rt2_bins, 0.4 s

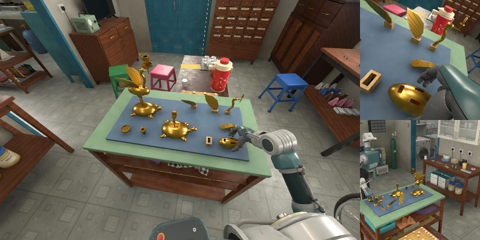R 405 -323 48, 9 28 -96, 94 -34 -1, 70, tips 15 4 124, 24 89 126, 6 90 125, -10 40 66, -22 39 60. Base. Camera 128 -18 586, 64 -11 -76, -18 -98 0

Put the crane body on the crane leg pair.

0 129 129 122 128 128 128 69 128 128 128 128 128 128 128 128 128 128 128 128 128 128 128 128 128 128
